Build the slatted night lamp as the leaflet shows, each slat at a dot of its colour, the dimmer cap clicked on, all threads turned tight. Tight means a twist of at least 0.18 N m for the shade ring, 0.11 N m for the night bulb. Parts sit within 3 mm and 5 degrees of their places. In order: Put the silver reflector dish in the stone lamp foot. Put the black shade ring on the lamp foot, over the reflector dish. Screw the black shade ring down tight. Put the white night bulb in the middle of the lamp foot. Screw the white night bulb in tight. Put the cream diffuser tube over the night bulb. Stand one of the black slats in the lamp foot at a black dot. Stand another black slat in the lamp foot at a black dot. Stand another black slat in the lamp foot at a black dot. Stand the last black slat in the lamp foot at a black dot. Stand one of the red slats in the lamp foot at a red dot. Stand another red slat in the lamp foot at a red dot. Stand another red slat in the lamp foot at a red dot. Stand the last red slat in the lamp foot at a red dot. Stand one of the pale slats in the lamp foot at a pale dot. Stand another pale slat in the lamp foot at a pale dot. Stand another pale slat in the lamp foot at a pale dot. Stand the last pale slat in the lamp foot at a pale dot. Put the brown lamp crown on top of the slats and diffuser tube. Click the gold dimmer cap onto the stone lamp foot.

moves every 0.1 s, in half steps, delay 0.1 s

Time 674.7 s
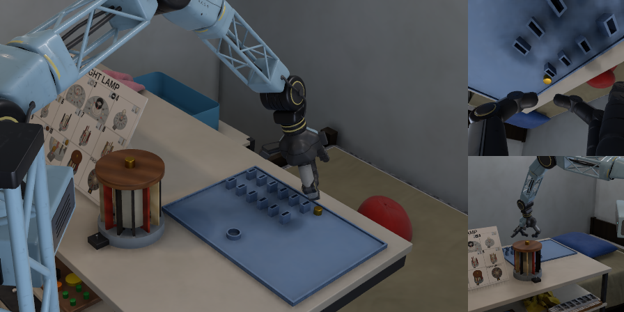C530 R564745632538593498509498600026t500474658i530623659m500523661r470623658e467604581

R516534502500502498500r500502498
R510532501
R506526503
R502516500
hold
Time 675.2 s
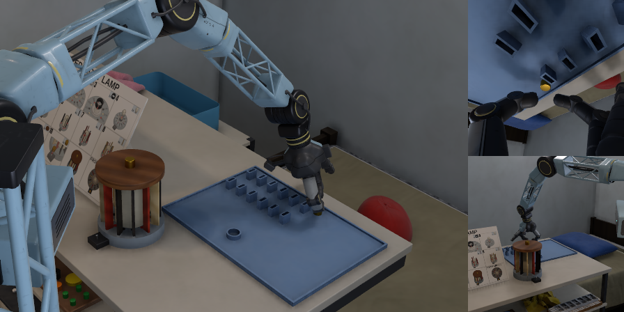C530 R567754632538592498511498599026t500474658i530625657m500523661r470623659e470614581

hold
hold
R500502500
R500508500
R500512500
R500512500
